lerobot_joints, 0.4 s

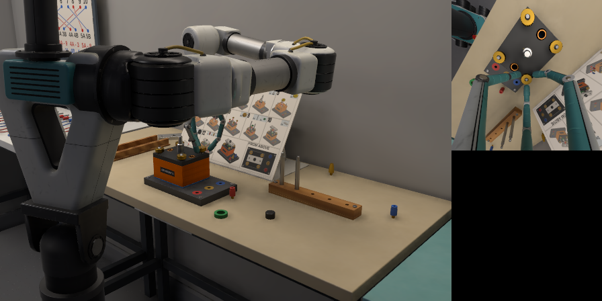R joints 92 30 -83 91 -92 96 -108, 534 -39 114, 0 0 -100, 98 -18 0, 30, tips 0 -21 200, 19 11 199, -19 11 200. Torso joints 310. Base. Camera -668 -609 532, 88 36 -31, 38 -92 -1
{"j1.pos": 92.4, "j2.pos": 29.6, "j3.pos": -83.5, "j4.pos": 91.5, "j5.pos": -91.6, "j6.pos": 95.6, "j7.pos": -108.2, "grip.pos": 17, "thumb_x.pos": 0.0, "thumb_y.pos": -21.5, "thumb_z.pos": 199.7, "index_x.pos": 18.8, "index_y.pos": 10.9, "index_z.pos": 199.2, "middle_x.pos": -18.6, "middle_y.pos": 11.0, "middle_z.pos": 199.7, "t1.pos": 310.2, "forward.pos": 0.0, "left.pos": 0.0, "turn_left.pos": 0.0}

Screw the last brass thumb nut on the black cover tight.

{"j1.pos": 92.2, "j2.pos": 29.6, "j3.pos": -83.5, "j4.pos": 91.3, "j5.pos": -91.5, "j6.pos": 95.4, "j7.pos": -136.1, "grip.pos": 4, "thumb_x.pos": 0.0, "thumb_y.pos": -17.9, "thumb_z.pos": 199.8, "index_x.pos": 12.3, "index_y.pos": 7.5, "index_z.pos": 199.2, "middle_x.pos": -10.9, "middle_y.pos": 6.3, "middle_z.pos": 199.7, "t1.pos": 310.2, "forward.pos": -0.1, "left.pos": -0.1, "turn_left.pos": 0.0}
